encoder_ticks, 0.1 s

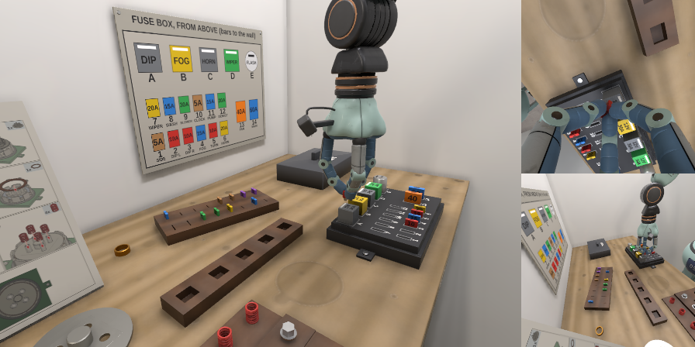R joints 25 10 128 6 35 36, 317 -152 102, 0 0 -100, 42 -91 0, 3, tips 0 -11 146, 7 6 145, -6 6 145. Torso joints 273. Base. Camera 241 308 282, 44 -84 -31, -89 -45 -4
2332,2158,3507,2118,2443,2453,3,0,-11,146,7,6,145,-6,6,145,273,0,0,2048

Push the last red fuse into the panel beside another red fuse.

2382,2126,3581,2139,2407,2567,0,0,-2,141,0,1,140,1,0,141,273,0,0,2048
